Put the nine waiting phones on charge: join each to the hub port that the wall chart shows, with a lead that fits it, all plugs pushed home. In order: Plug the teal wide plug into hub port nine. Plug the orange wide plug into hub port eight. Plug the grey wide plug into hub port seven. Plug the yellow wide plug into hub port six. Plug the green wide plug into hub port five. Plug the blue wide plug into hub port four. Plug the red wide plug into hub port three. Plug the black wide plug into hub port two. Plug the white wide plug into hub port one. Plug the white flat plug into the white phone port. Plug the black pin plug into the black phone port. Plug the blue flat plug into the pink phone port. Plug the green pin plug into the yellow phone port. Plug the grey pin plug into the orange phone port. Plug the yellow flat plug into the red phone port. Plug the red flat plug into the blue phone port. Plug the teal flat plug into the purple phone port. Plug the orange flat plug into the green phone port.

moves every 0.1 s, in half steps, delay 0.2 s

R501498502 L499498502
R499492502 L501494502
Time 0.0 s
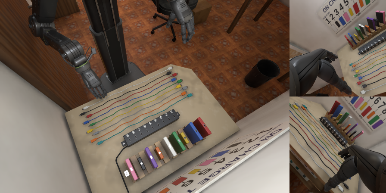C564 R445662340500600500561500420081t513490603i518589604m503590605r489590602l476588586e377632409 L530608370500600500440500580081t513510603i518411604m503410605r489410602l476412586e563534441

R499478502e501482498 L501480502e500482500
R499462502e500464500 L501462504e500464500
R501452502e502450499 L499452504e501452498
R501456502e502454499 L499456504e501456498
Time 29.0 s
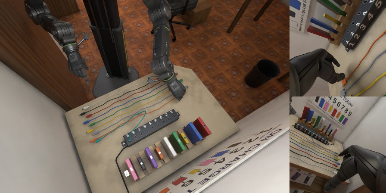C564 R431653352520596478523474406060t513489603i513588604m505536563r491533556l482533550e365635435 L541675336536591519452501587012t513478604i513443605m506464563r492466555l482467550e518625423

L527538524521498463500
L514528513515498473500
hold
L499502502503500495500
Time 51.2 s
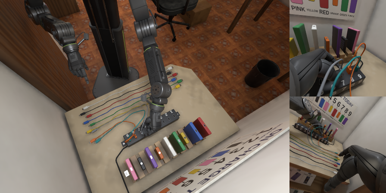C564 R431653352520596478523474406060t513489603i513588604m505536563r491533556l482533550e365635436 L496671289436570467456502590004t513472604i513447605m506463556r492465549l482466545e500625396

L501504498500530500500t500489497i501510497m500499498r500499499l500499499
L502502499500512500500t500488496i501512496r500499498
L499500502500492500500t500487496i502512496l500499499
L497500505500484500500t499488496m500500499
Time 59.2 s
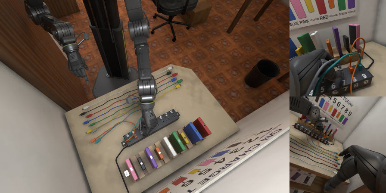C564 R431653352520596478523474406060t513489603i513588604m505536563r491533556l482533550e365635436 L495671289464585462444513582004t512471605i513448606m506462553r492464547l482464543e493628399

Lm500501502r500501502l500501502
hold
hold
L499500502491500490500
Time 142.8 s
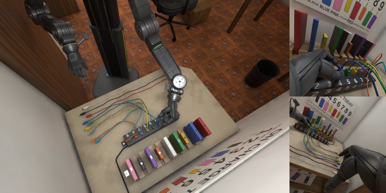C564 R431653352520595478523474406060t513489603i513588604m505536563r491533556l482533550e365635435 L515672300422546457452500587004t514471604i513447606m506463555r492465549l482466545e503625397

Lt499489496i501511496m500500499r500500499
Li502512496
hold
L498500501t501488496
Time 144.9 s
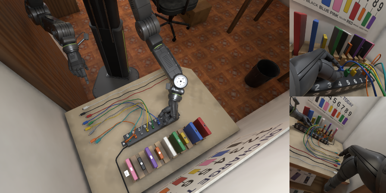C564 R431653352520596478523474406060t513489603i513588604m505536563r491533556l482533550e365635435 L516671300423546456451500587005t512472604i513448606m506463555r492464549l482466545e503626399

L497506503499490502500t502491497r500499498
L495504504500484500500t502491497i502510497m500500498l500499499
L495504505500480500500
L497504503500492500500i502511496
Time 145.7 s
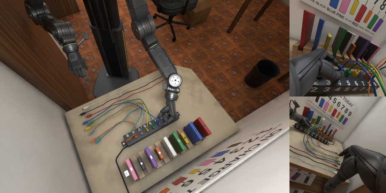C564 R431652352520595478523474406060t513489603i513588604m505536563r491533556l482533550e365635435 L515672300427543446441500581004t513471604i514448606m506463553r492464547l482465543e498628401

L499502504500492500500t501481493i502519493
L495500505500486500500
L495500505500490500500
Li503520492
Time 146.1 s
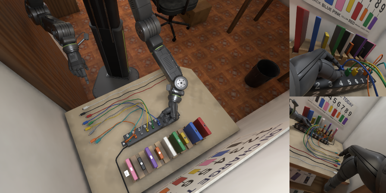C564 R431653352520596478523474406060t513489603i513588604m505536563r491533556l482533550e365635435 L516673299422543453448500586003t514471604i514448606m506463553r492464547l482465543e502625397

hold
hold
hold
L495502505500498500500t502473487i506528486
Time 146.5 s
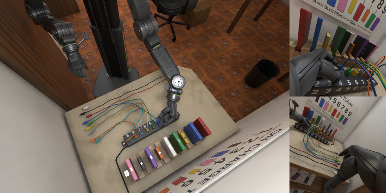C564 R431653352520596478523474406060t513489603i513588604m505536563r491533556l482533550e365635435 L516673299425543450445500583003t514470604i513448606m506463553r492464547l482465543e501626399

L493502506500496500500t503469483i507533482
L491506507t503468482i507533481
L491510505
L493512506498498499500t503469483
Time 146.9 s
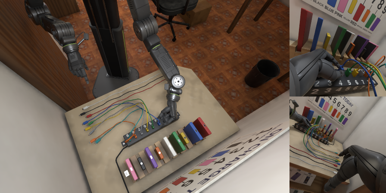C564 R431653352520596478523474406060t513489603i513588604m505536563r491533556l482533550e365635435 L516673300425542449444500583002t514470604i513448606m506463553r492464547l482465543e500627399

L493514506495498497500
L495518505498500501500
L497520503505500503500
L496520501510500506500
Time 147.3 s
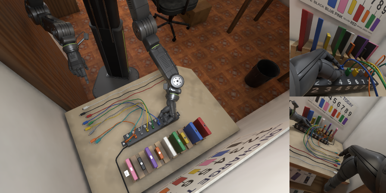C564 R431652352520595478523474406060t513489603i513588604m505536563r491533556l482533550e365635435 L515673300426543448443503582002t514469604i513448606m506463553r492464547l482465543e499627400

L494520502510500507500
L492520502505500505500
L490518503501500502500
hold
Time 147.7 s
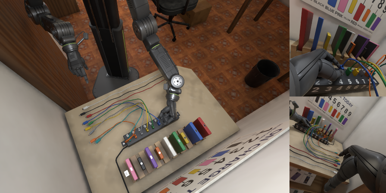C564 R431652353520595478523473406060t513489603i513588604m505536563r491533556l482533550e365635435 L516673300426543449443500582002t515469604i514448606m506463553r492464547l483465543e500626398

L493518504
hold
hold
hold
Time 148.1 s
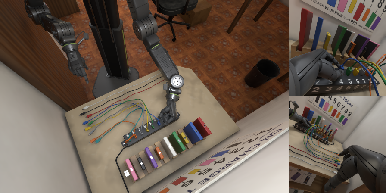C564 R431652353520595478523473406060t513489603i513588604m505536563r491533556l482533550e365635435 L516674300426544449443501582002t515469604i514448606m506463553r492464547l483465542e500626399

L497510503t502474487i505530485r499500499l499500500
L499502502t501478490i504526488
L499498502509500493500t500481492i503523490
L496498501515498481500t500483493i503521491
L494496502521498471500t500484494i502519493
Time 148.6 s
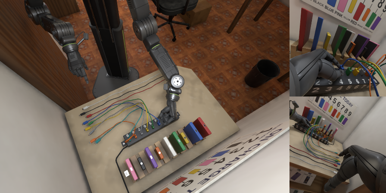C564 R431653352520595478523474406060t513489603i513588604m505536563r491533556l482533550e365635435 L516673300426544449444501583002t515470604i514448606m506463553r492464547l482465542e500627399

L494494502524500466500t500485494i501518493
L492494500525500464500t499485495i501517494
L494496500524500466500t500486495
L494496500516498477500i501516494e507500509
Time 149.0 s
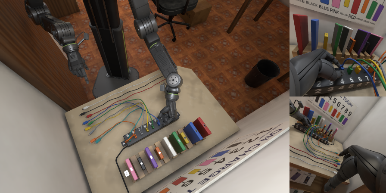C564 R431652352520595478523474406060t513489603i513588604m505536563r491533556l482533550e365635435 L516673300435561455443500582003t515470604i515447606m506463553r491464547l481465542e501628404

Lt500487495i501516494
L499500502503500495500
hold
Lt501487496i501515495
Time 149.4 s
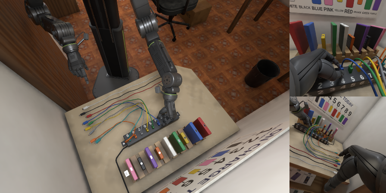C564 R431653352520595478523474406060t513489603i513588604m505536563r491533556l482533550e365635435 L515673300444573461443500582003t514471604i514448606m506463553r491464547l481465542e502628405

hold
L497502505t502478491i503523490r500500501l501500501
L497504505500498500500t504468483i507532482
L495506505500496500500t504468482i506533481
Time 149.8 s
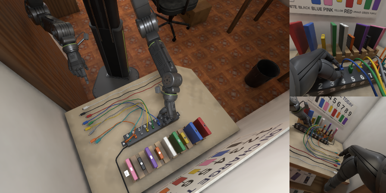C564 R431653352520595478523474406060t513489603i513588604m505536563r491533556l482533550e365635435 L515673300444573461443500582003t514471604i513448606m506463553r491464547l481465542e502628405

L493506504
L493510506499498498500r500500499
L495512505497500497500t504469483
L498514507497500497500
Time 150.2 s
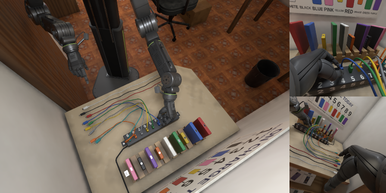C564 R431653352520595478523474406060t513489603i513588604m505536563r491533556l482533550e365635435 L515673300444573460442500581002t515469603i514447606m506463553r491464548l482465543e502629406

L497516505502500499500
L499516502507500504500
L496516501512500505500
hold
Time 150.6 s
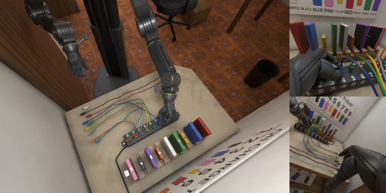C564 R431652352520595478523474406060t513489603i513588604m505536563r491533556l482533550e365635435 L515674300445573459442502581002t516469603i514447606m506463553r491464547l482465543e502629406

L495502497500498500500t499481489i505523486
L496498501495500497500t497484491i505522487
L497498503495500497500t492507505i499498503m499501509r500502508l500502507
L497498505t493506505
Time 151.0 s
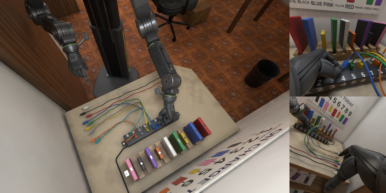C564 R431653352520596478523474406060t513489603i513588604m505536563r491533556l482533550e365635435 L515676300444573462442498581000t520458600i514456603m506463553r491464547l482465543e502628405

L497500503t494504503i500501501
Lt497497499i501508498
Lt501482492i504520491m500500499r500500499l500500499
Lt503472484i506530482m500500497r500500497l501500498
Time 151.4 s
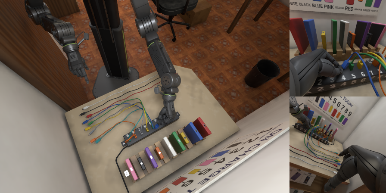C564 R431652352520595478523474406060t513489603i513588604m505536563r491533556l482533550e365635435 L515676300445573460442500581000t514465605i513454606m505464562r491466555l482467550e502629405

Lt504468481i507533478
Lt504469481m500500497r500500498l501500498
L499498502m500500497r500500498l500500498
Lt506471481r500500498l500500498
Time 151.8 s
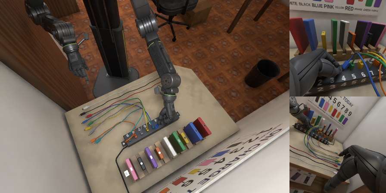C564 R431653352520596478523474406060t513489603i513588604m505536563r491533556l482533550e365635435 L515676300445573460442500581000t512462603i514457605m505464559r492466552l482467548e502629405

Lt507473482i507530479m500500497r500500498l500500498
Lt508480486i505518486r500500498l500499498
Lt507485489i504509492m500500498r500499498
Lt506488491i503506495m501499498r500499498l500499498
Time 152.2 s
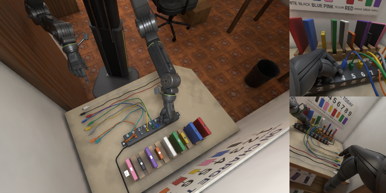C564 R431653352520596478523474406060t513489603i513588604m505536563r491533556l482533550e365635435 L515676300445573461442500582000t508451597i517474596m505462556r492466550l482467546e502629405

Lt505496497i502499501r500499498
Lt503505502i501492505m500499498r500499498l500499498
Lt501521508i498477511m500501500r500500499l501500500
Lt501521508i499482509m500504508r500501508l501502507
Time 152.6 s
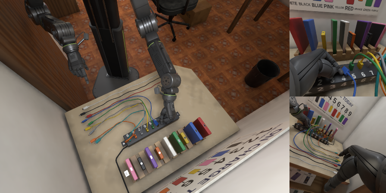C564 R431653352520595478523474406060t513489603i513588604m505536563r491533556l482533550e365635435 L515676300445573461442500582000t510450595i517473597m505460554r492465548l482466543e502629405

Lt501519506
Lt501513503
Lt500509501m500500502
Lt500504501i500501500
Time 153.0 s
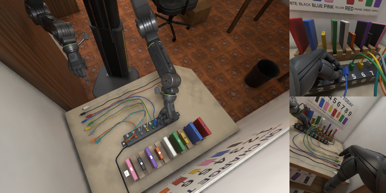C564 R431653352520596478523474406060t513489603i513588604m505536563r491533556l482533550e365635435 L515676300445573461442500581000t511469603i516455606m505464561r492466554l483468549e502629405

Li499502499
Lt500500501
Lt500499501i499500500
L499496502i499493500
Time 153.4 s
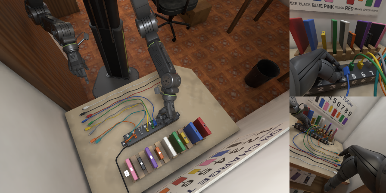C564 R431653352520596478523474406060t513489603i513588604m505536563r491533556l482533550e365635435 L515676300445573461442500582000t512473603i515456606m505464562r492466555l482467550e502629405

L503492503t501498501
L508486506i499495500
L513476511
L514472513494506493500t500505500i498494500
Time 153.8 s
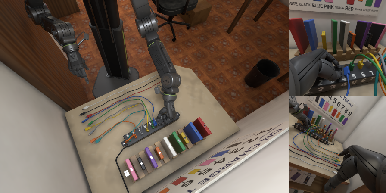C564 R431653352520596478523474406060t513489603i513588604m505536563r491533556l482533550e365635435 L516675300445573461442500582002t512472605i514451605m505464562r492466555l482467550e502629406

L513472515489516484500t500509500i499492500
L508476512483524476500
L505478511482528472500
L503480512479530470500
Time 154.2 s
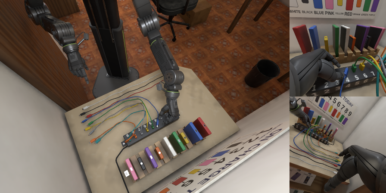C564 R431653352520596478523474406060t513489603i513588604m505536563r491533556l482533550e365635435 L518671302446575461446506584011t513477605i513444606m505464562r492466555l482467550e504629408

L501482512479530470500
L499484513479532470500
L497484511479530470500
L497486511481530468500
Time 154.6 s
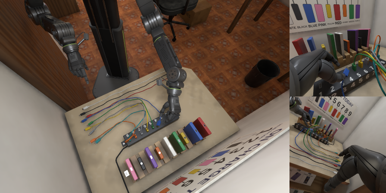C564 R431653352520596478523474406060t513489603i513588604m505536563r491533556l482533550e365635435 L519669304453579461464524590015t513480605i513442606m505464562r492466555l482467550e509628411

L495488512481530468500
L495490512479532470500
L493490510479532470500
L491492511479532470500
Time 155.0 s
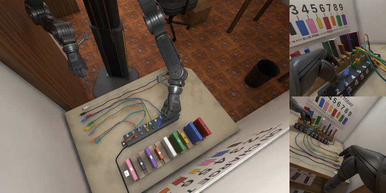C564 R431653352520596478523474406060t513489603i513588604m505536563r491533556l482533550e365635435 L519667305461582459486539591015t513480605i513442606m505464562r492466555l482467550e511627413

L491494511481530470500
L489496511481530470500
L488496510479530470500
L486496510479530470500
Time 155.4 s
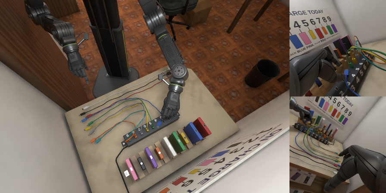C564 R431653352520596478523474406060t513489603i513588604m505536563r491533556l482533550e365635435 L518666307467583456510550586015t513480605i513442606m505464562r492466555l482467550e512627413

L486496510479530470500
L486498510481530470500
L486500508481532468500
L487502506481532468500
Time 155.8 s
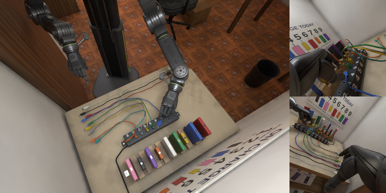C564 R431653352520596478523474406060t513489603i513588604m505536563r491533556l482533550e365635435 L517666308474583451534556576015t513480605i513442606m505464562r492466555l482467550e511627413

L487502506479532470500
L487502506479530470500
L485504504481530470500
L484504502481530470500
